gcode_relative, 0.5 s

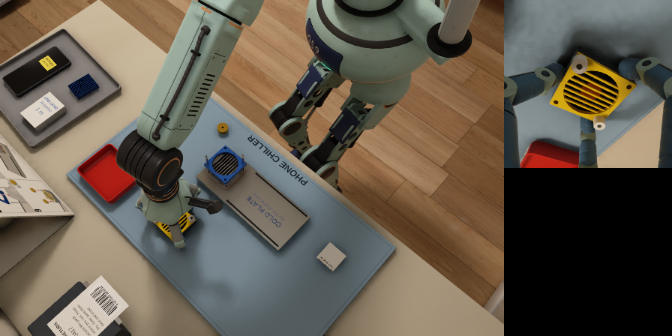R 569 233 25, 0 0 -100, 96 27 0, 60, tips 0 -32 146, 35 20 146, -36 21 146. Base. Camera 602 598 888, -23 -40 -89, -86 51 -1

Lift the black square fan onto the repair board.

G91 G1 X0.0 Y0.0 Z0.0 A0.0 B0.0 C0.0 S87.6
M100 (thumb) 0.0 -25.6 2.5
M100 (index) 24.2 12.3 4.0
M100 (middle) -23.1 11.9 3.3
